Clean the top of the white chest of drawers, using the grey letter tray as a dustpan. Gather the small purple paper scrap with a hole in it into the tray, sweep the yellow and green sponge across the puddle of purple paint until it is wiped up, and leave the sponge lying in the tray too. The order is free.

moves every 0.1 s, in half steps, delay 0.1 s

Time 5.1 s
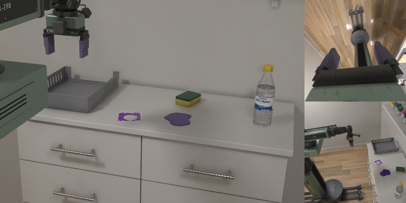C520 R440586581499600500596501472094e434537557

hold
B505500500
B516500500
B531500500
B545500500
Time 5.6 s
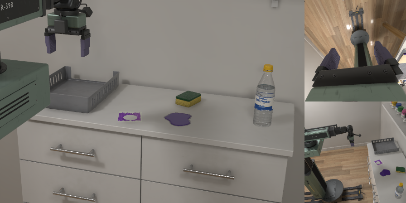C520 R442586587499600500596501472094e436537563

B554500500
B557500500
B554500501
B547500501
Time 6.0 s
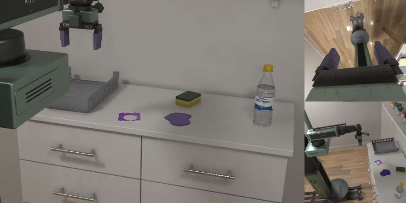C520 R449586611499600500596501472094e442537586

B537500500
B523500500
hold
hold
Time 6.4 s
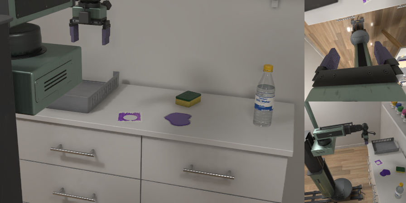C520 R452586622499600500596501472094e446537597

hold
hold
hold
hold
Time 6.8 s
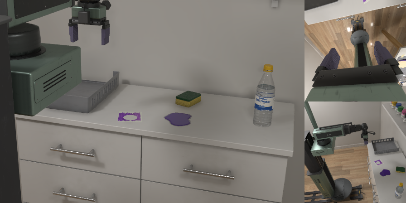C520 R452586621499600500596501472094e445537597

hold
hold
R515500518500496500500
R534500538500490500500
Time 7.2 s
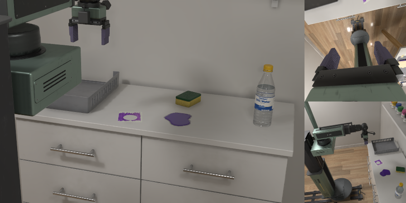C520 R453586622499600500596501473094e446537598

R555500558500486500500
R565500569500484500500
R567500575500482500500
R568500577500482500500
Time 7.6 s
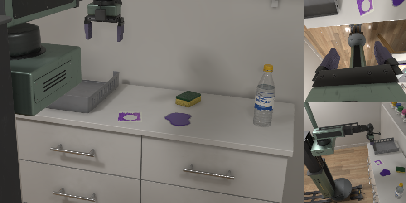C520 R466586636499600500599501485094e458537613

R570500576500482500500
R567500575501482497500
R556500562501484497500
R541500544500490500500
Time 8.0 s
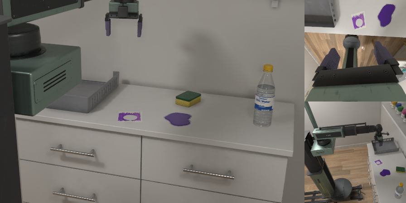C520 R481586652499600500600501498094e471537629

R522500524500494500500
hold
hold
hold
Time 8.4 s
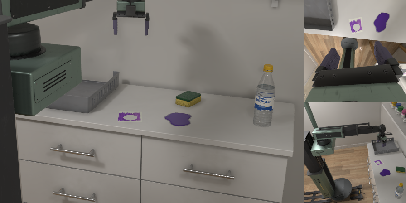C520 R483586655499600500600501501094e474537632

hold
R500500500
R500502500
R500508500
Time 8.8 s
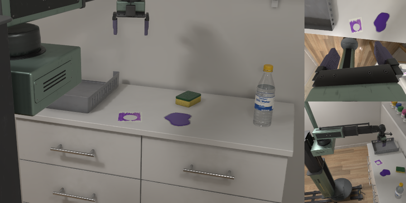C520 R483586655499600500600501501094e474537632

R500516500e499516498
R500526500e499526498
R500534500e499534498
R500542500e499540498
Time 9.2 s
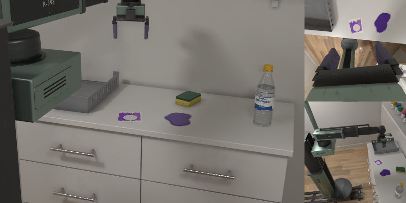C520 R483591655499600500600501501094e474543632

R500548500e499544498
R500556500e499544498
R500558500e499544498
R500558500e499544498
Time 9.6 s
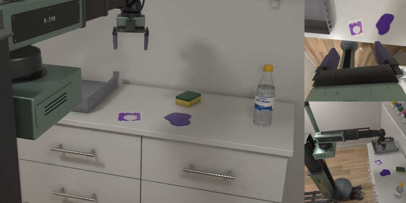C520 R483601655499600500600501501094e474552632

R500556500e500544500
R500556500e500544500
R500558500e500544500
R500558500e500544500
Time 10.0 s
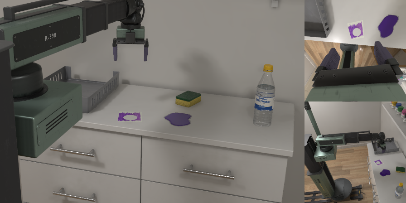C520 R483611655499600500600501501094e474562632

R500558500e500544500
R500558500e500544500
R500558500e500544500
R500558500e500544500
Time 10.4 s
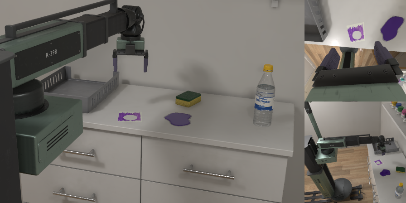C520 R483620655499600500600501501094e474570632

R500558500e500544500
R500558500e500544500
R500556500e500544500
R500558500e500544500
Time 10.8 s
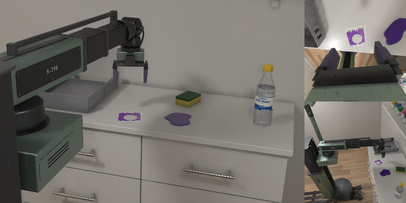C520 R483630655499600500600501501094e474580632

R500556500e500544500
R500556500e500544500
R500558500e500544500
R500558500e500544500
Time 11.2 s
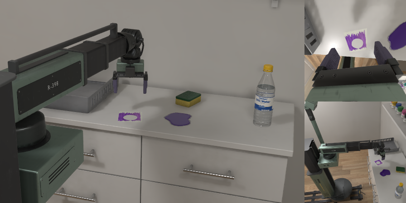C520 R483641655499600500600501501094e474592632

R500556500e500544500
R500556500e500544500
R500552500e500544500
R500546500e500544500
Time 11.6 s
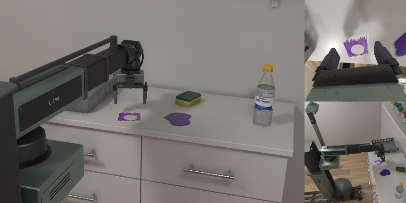C520 R483651655499600500600501501094e474602632

R500534500e500534500
R500520500e500520500
R500508500e500508500
hold
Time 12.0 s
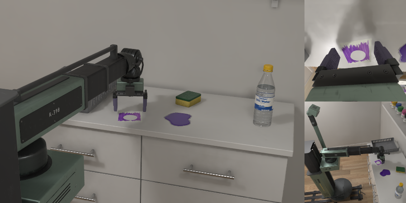C520 R483656655499600500600501501094e474608632

hold
hold
R500504500
R500514500e499514498
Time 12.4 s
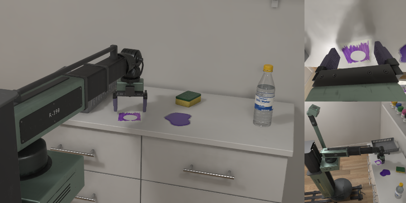C520 R483656655499600500600501501094e474608632

R500520500e499520498
R500516500e499516498
hold
hold
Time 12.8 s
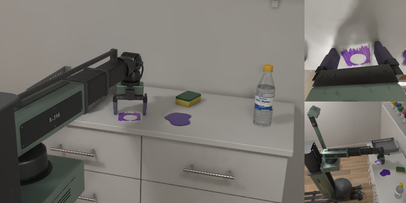C520 R483660655499600500600501501094e474611632

hold
R500500500504500500460
R501500502506500500460
R500500500504500500460
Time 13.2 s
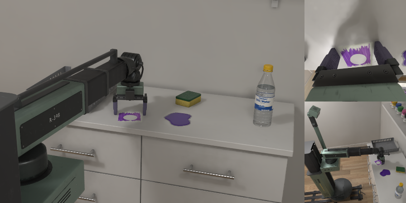C520 R483660655499600502600501501094e474611631

hold
hold
R501500502500500500460
R500500500500500500490
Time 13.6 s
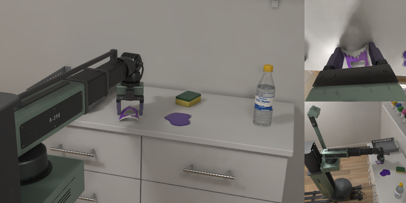C520 R483660655499600503600501501062e474611631

R500500500500500500490
R500500500500500500490
R500500500500500500490
R500500500500500500490
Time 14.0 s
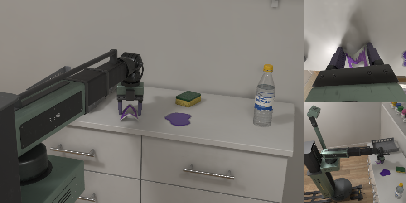C520 R483660655499600503600501501047e474611631

R500500500500500500490
R500500500500500500490
R500500500500500500490
R500500500500500500490
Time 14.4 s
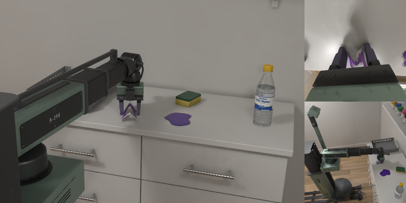C520 R483660655499600503600501501049e474611631

R500500500500500500490
R500500500500500500490
R500500500500500500490
R500500500500500500490
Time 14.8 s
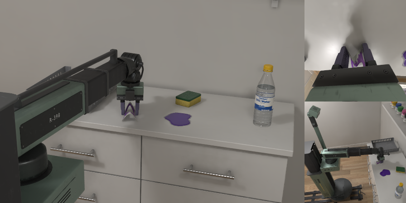C520 R483660655499600503600501501039e474611631

hold
R500500500500500500490
R500500500500500500490
R500500500500500500490
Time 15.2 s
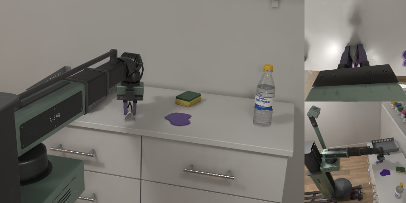C520 R483660655499600503600501501020e474611631

R500500500500500500490
R500500500500500500490
hold
R500500500500500500493
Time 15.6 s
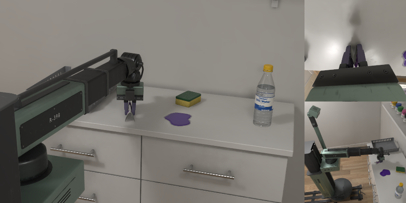C520 R483660655499600503600501501009e474611631

hold
hold
R500498500
R500488500500500500495e499488498
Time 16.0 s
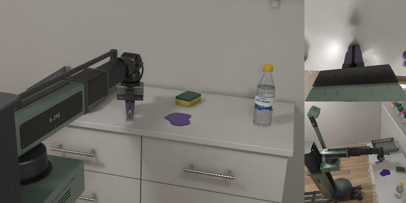C520 R483660655499600503600501501004e474611631

R500474500e499474498
R500458500e499462498
R500446500e499456498
R500442500e499456498
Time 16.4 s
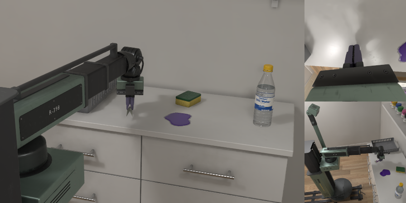C520 R483652655499600503600501501002e474603631

R500442500e499456498
R500444500e499456498
R500446500e499456498
R500452500e500456500
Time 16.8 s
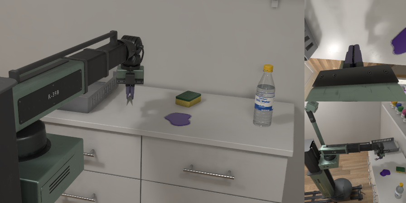C520 R483642655499600503600501501002e474593631

R500468500e500468500
hold
hold
hold
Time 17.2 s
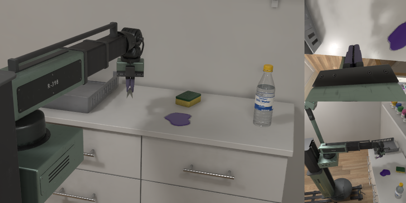C520 R483638655499600503600501501002e474589631

hold
R479500512497504499500
R454500526493510498500
R428500541496514500500
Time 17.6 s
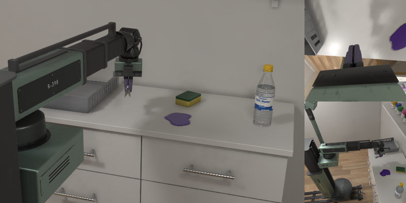C520 R479638658500600500600500497002e469589635

R414500550498516501500
R408500555501518502500
R406500556501518502500
R406500556500518500500
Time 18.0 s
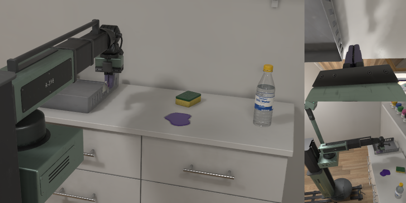C520 R462638668500600500599500486002e457589643

R406500556500520500500
R406500556501520502500
R406500556503518501500
R406500556503518501500
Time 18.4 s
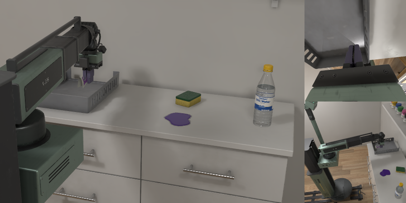C520 R438638682500600500595500470002e435589657

R409500552501518502500
R425500544501514502500
R446500532500510500500
R472500517500506500500
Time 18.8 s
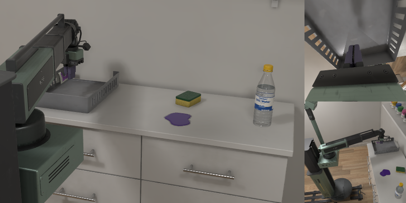C520 R423638691500600500592500461002e423589665

R491500505
R500500500
hold
hold
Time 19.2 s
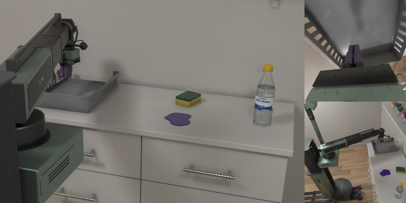C520 R420638692500600500591500459002e420589667

hold
R500504500
R500516500e502516499
R500534500e502532499
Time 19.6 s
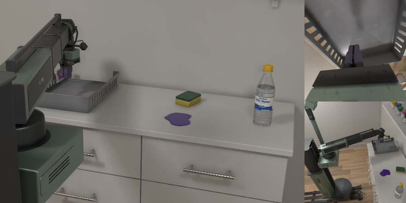C520 R420639692499600500591500459002e420591667

R500548500e502542499
R500556500e500546500
R500558500e500544500
R500556500e500544500
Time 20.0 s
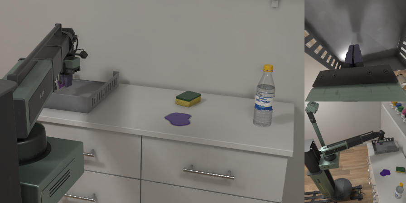C520 R420649692500600500591500459002e420601667

R500554500e502544499
R500544500e502542499
R500526500e502526499
hold
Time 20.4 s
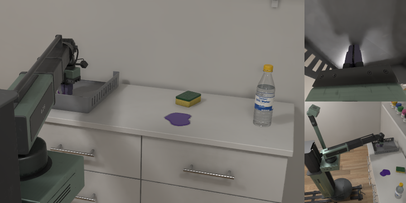C520 R420658692499600500591500459002e420609667

hold
hold
hold
R500500500500500500540
